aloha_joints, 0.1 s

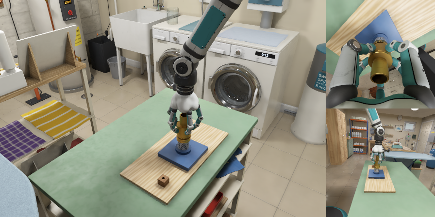R joints -5 48 103 1 29 -166, 579 45 147, 0 0 -100, -99 16 0, 49, tips 0 -33 146, 30 -10 146, 19 26 146, -20 26 146, -32 -10 147. Torso joints 862. Base. Camera 267 775 730, 40 -74 -54, -88 -47 -2
[-0.083, 0.842, 1.796, 0.011, 0.501, -2.903, 0.31, 0.000, -0.033, 0.146, 0.030, -0.010, 0.146, 0.019, 0.026, 0.146, -0.020, 0.026, 0.146, -0.032, -0.010, 0.147, 0.862, 0.000, 0.000, 0.000]

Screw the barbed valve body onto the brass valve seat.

[-0.084, 0.841, 1.798, 0.009, 0.500, -2.621, 0.22, 0.000, -0.021, 0.141, 0.014, -0.006, 0.139, 0.009, 0.012, 0.139, -0.011, 0.013, 0.140, -0.012, -0.004, 0.139, 0.862, 0.000, 0.000, 0.000]
